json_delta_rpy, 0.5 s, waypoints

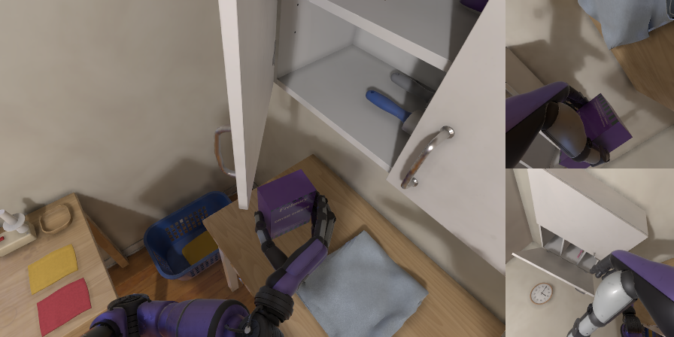R 487 -35 1613, -27 96 11, 96 28 -6, 168, tips 26 -19 216, 37 182 218, 7 183 219, -22 184 213, -49 181 180. L 766 461 1162, 38 93 0, -93 38 -1, 140, tips 30 -6 219, 37 -177 220, 7 -167 219, -22 -169 213, -48 -170 185. Camera 448 161 1919, 35 51 -79, 81 -58 -1

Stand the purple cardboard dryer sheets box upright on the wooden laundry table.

{"right": {"position": {"x": 0.0, "y": -0.2, "z": -0.1}, "rotation": {"roll": 0.1, "pitch": 0.0, "yaw": 0.0}, "thumb": {"thumb_x": -0.1, "thumb_y": 0.0, "thumb_z": 0.0}}, "left": {"position": {"x": -4.2, "y": 57.8, "z": -157.4}, "rotation": {"roll": 0.1, "pitch": 0.7, "yaw": -0.6}, "grip": 0.74, "thumb": {"thumb_x": -3.5, "thumb_y": -28.1, "thumb_z": 0.0}, "index": {"index_x": -1.2, "index_y": 12.8, "index_z": 3.9}, "middle": {"middle_x": -0.2, "middle_y": 9.8, "middle_z": 0.0}, "ring": {"ring_x": -0.1, "ring_y": 2.0, "ring_z": 0.2}}}
